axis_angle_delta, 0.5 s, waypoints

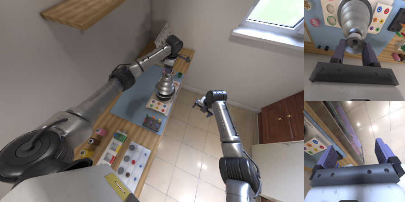R 629 -44 1031, 0 0 -100, 0 -100 0, 94. L 685 286 1152, 0 0 -100, -96 -27 0, 44. Base. Camera 210 41 1662, 36 30 -88, 64 -77 0

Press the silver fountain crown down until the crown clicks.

right position: -0.1 -0.1 -0.1; rotation: -0.38 0.92 0.04 0.1
left position: -0.2 0.0 -1.0; rotation: -0.13 0.99 0.10 0.2; gripper: 4.3
base: 0.0 0.0 0.0
